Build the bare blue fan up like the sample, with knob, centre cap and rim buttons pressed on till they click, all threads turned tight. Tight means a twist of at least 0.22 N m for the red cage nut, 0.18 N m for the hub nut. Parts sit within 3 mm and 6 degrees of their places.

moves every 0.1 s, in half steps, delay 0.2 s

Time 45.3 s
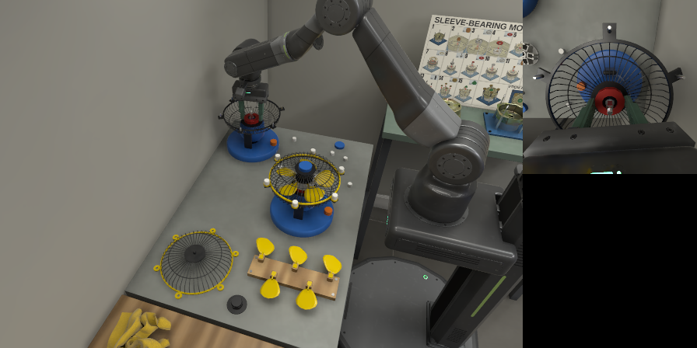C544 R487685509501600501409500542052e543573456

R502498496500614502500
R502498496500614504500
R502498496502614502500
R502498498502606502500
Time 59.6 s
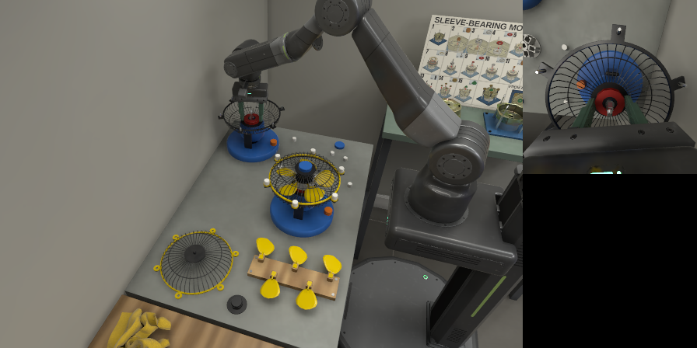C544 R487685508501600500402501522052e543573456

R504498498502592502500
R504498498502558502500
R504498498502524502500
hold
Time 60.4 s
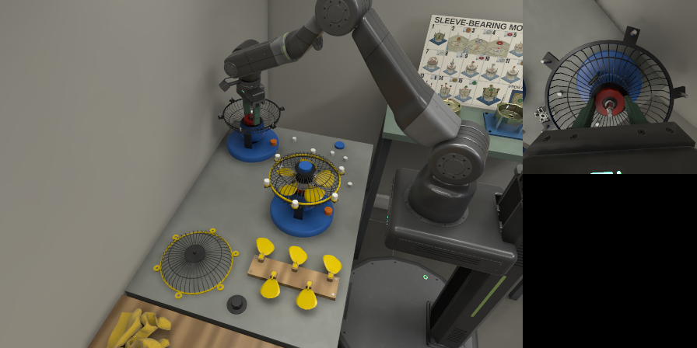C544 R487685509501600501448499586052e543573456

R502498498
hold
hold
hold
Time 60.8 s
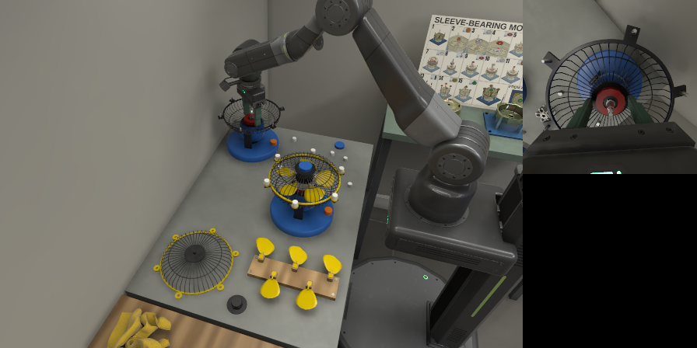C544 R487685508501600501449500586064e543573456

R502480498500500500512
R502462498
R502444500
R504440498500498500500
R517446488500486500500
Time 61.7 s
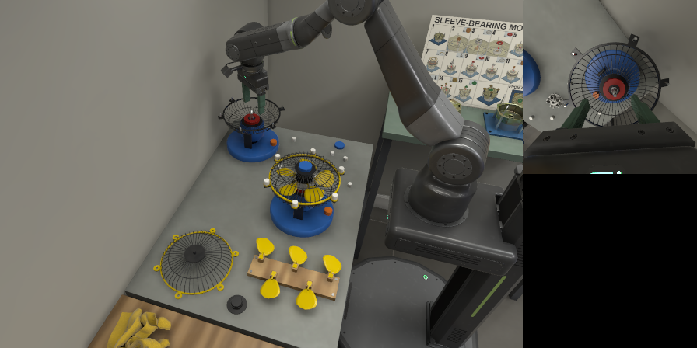C544 R492670505500600501437499578076e552562450

R605488432498414500500
R592496440498422498500
R579512447500428498500
R573542452500424498500
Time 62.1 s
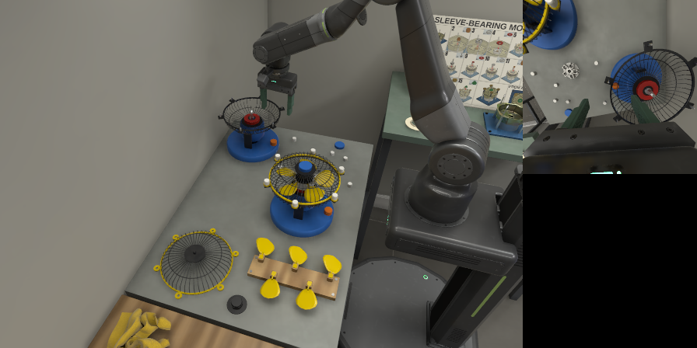C544 R510667493499600501406499535076e564552443

R573570452500416498500
R567592452500414500500
R559600451500420500500
R537602450500444498500
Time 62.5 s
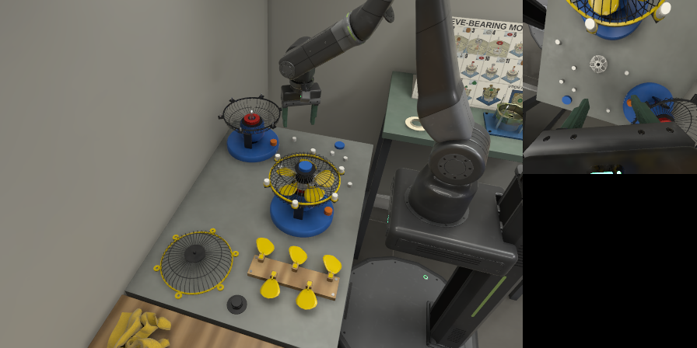C544 R526675483500600501402500479076e570548439

R515596452500470498500
R502574468
R500548484
R501524494
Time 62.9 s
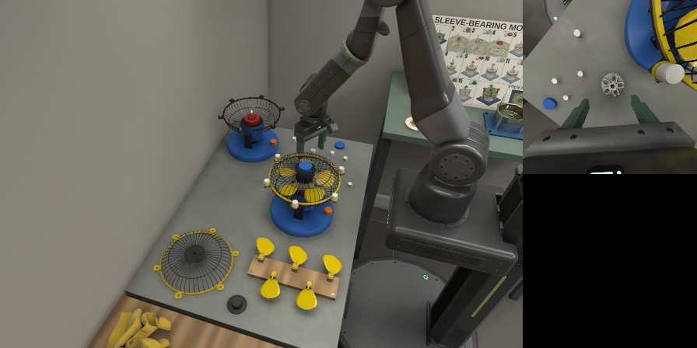C544 R535699472501600500420501440076e556556442

hold
hold
hold
hold
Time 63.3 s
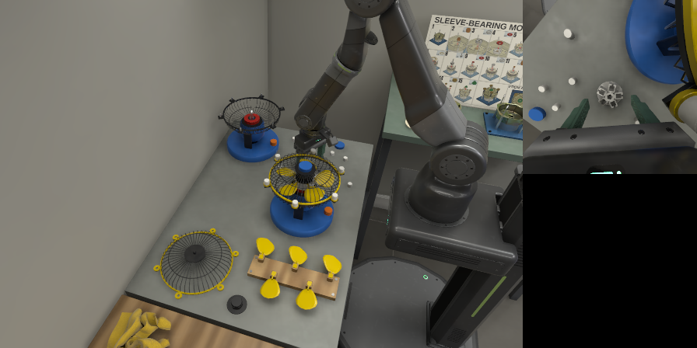C544 R535704471500600500420501440076e553558443

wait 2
R502522500498498502500
R500544502
R500546502
R500534500
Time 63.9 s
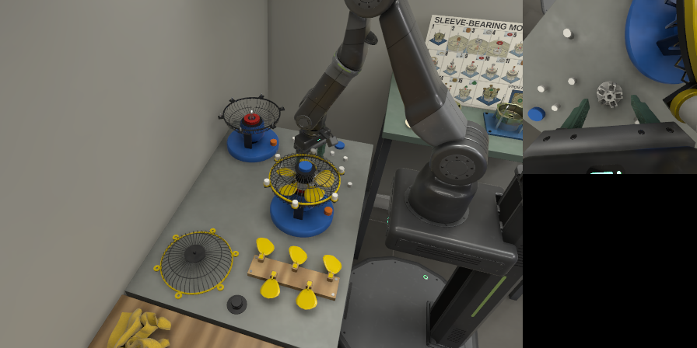C544 R535705471500600500421500439076e552560444

R502518498
hold
hold
R502498500500500500460
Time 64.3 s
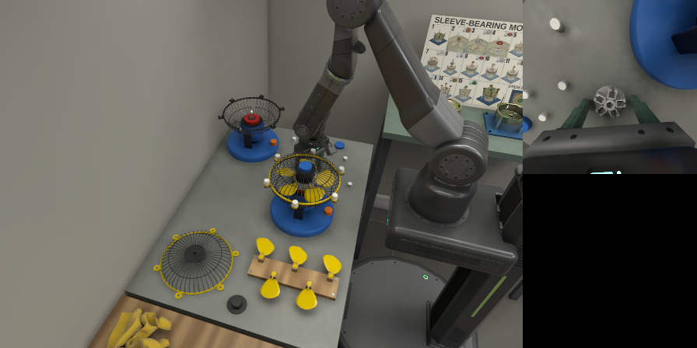C544 R534713471500600499421499439076e546566447

R502498500500500500460
R502498500500500500460
hold
R502500498500500500460
R502500498500500500490
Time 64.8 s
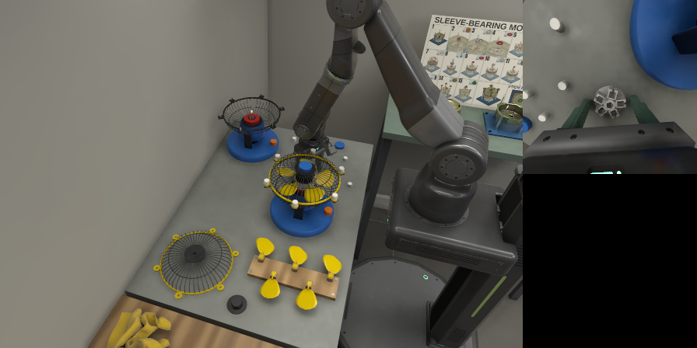C544 R534713471500600499421499439054e546566448

R502500498500500500490
R502500500500500500490
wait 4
R502492498
R500480500
R494450505
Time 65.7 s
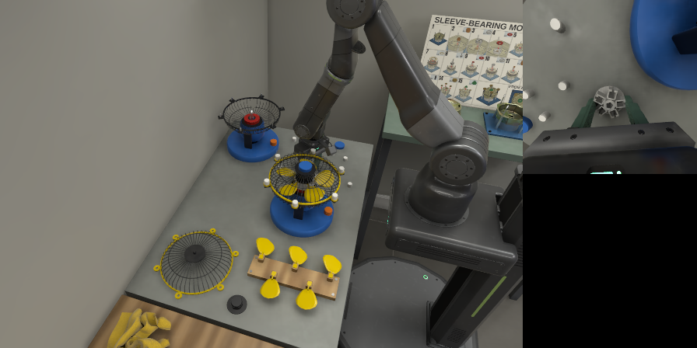C544 R534713471500600499421499439053e547565447

R487424511
R478406517
R470402523500502500500
R469402526
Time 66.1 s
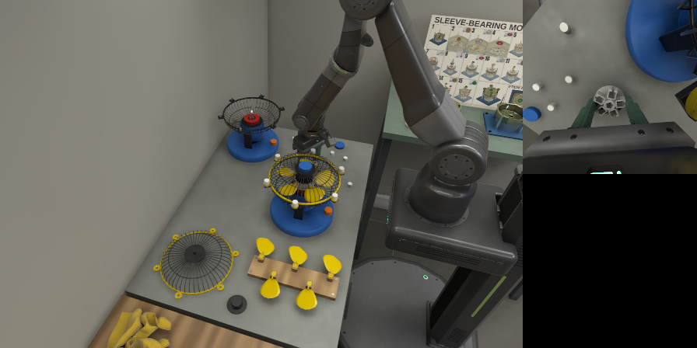C544 R532701473500600499421499439053e557556443

R469404526
R463406528
R455412533502502500500
R444428544
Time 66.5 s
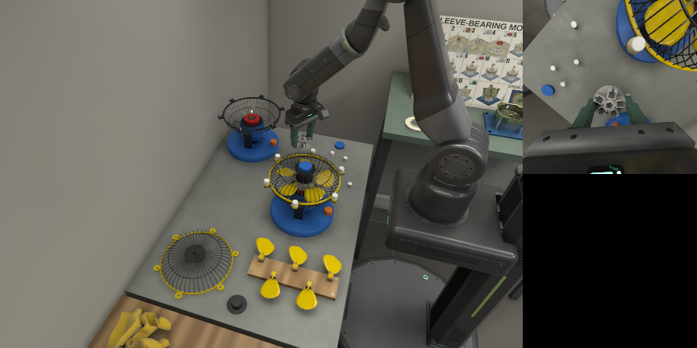C544 R525680478500600499420499440053e568548438

R433448554
R424472561
R420490563500502500500
R418502563
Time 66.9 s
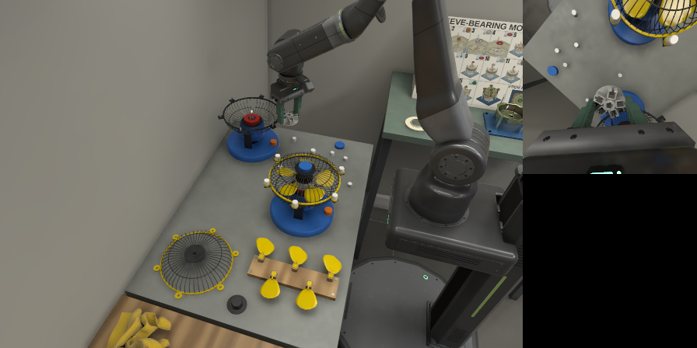C544 R512667488500600500420500440053e565551441

R418508563
R426510558
R437510549
R459516533
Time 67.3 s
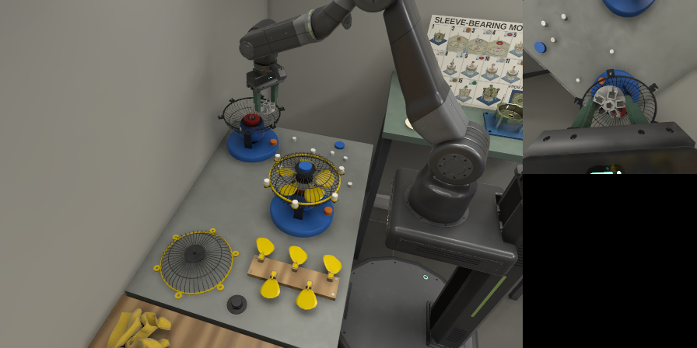C544 R495667502500600500419500441053e552562450

R480522516
R494514505
R500504498
R502498498500502500500
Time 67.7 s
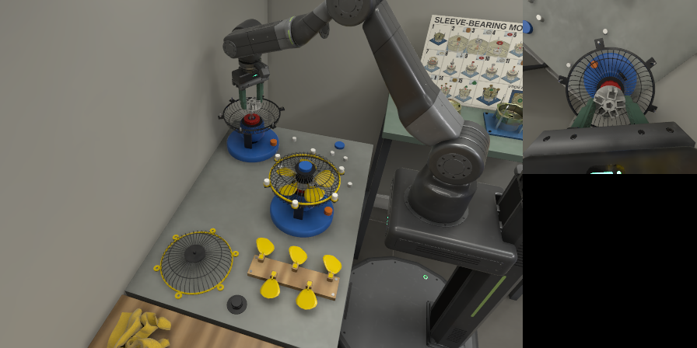C544 R487671509500600500419500441053e547568454

hold
hold
hold
hold
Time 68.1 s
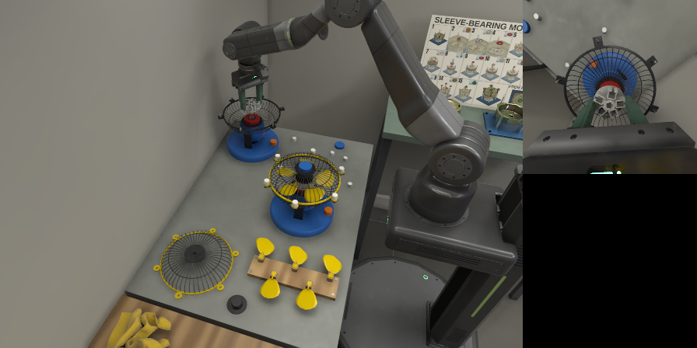C544 R487672509500600500419500442053e547568454

hold
R500510498
R500524498500498502500
R500528498
R502522498
R502516498
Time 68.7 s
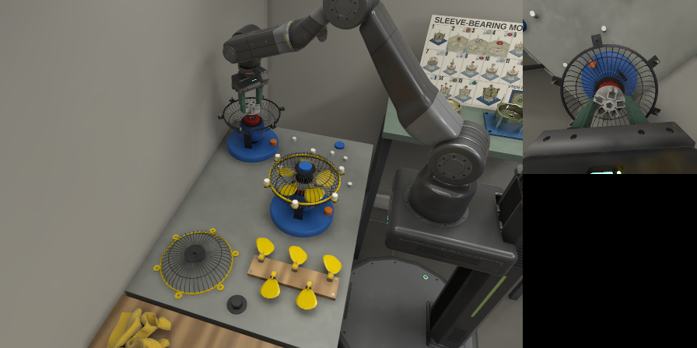C544 R487675509499600500419499441053e546569454

R502512498
R502506498
hold
hold
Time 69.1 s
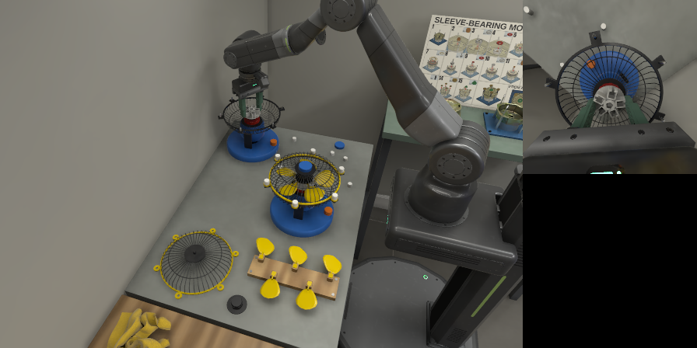C544 R487679509499600500419499441053e545571455

R502504498
R502510498
R502512498
R502510498
R502506498
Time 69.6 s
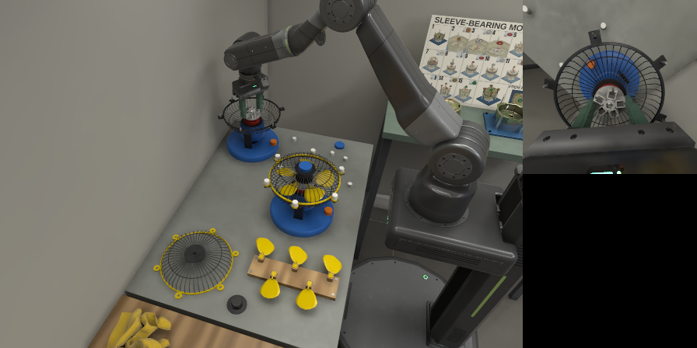C544 R487680509499600500419499441053e544571456

hold
hold
R502500498500498500513
hold
hold
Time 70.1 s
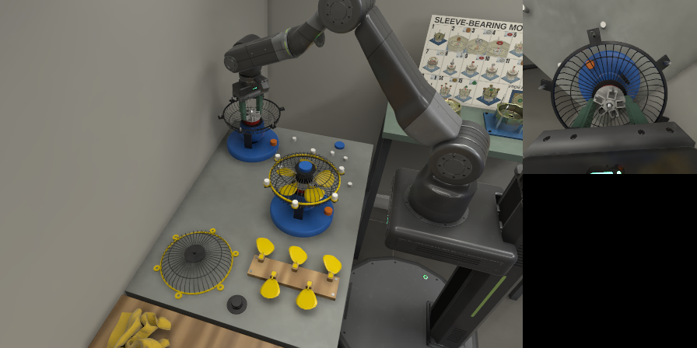C544 R487681509499600500419499441053e544572456

hold
hold
hold
hold
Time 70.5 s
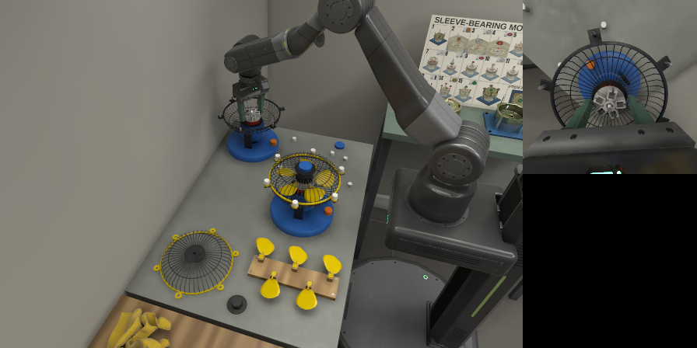C544 R487682508499600500420499440066e544572456

hold
R502466498
R502440498
R502450498
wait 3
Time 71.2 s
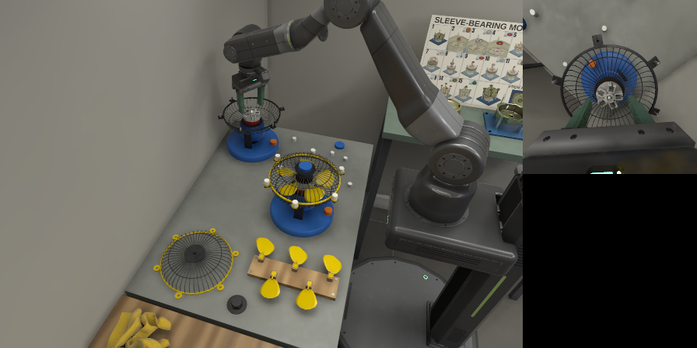C544 R487673508499600500420499440066e547568454

R508482481500504500460
R518466460500508500460
R531466430500512500460
R538478407500516500500
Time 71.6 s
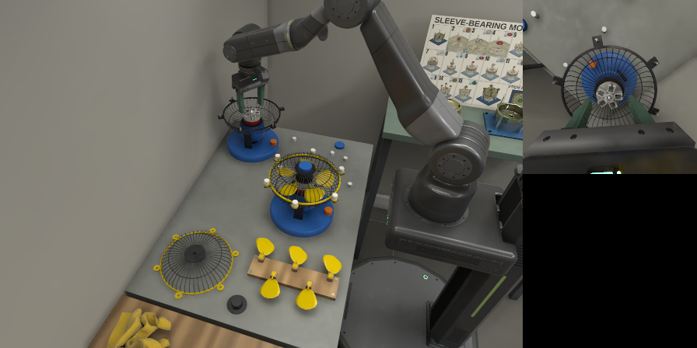C544 R487671506499600500419499442066e549565451

R541482395500518500460
R543482393500518500474
R545482394500518500500
R545482394500520500500
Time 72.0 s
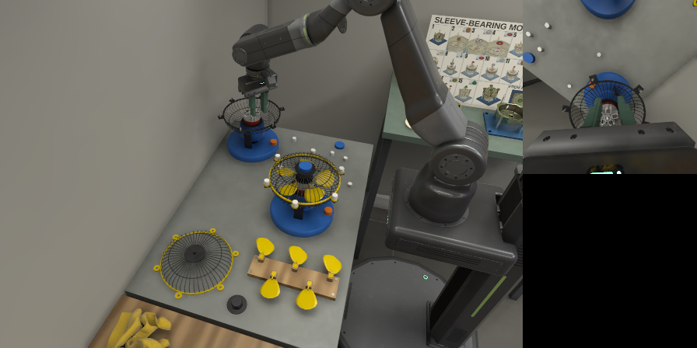C544 R495667487499600500412499452026e558554439

R543482395498520498500
R543482395498518498500
R543484395498518500500
R545484393500518500500
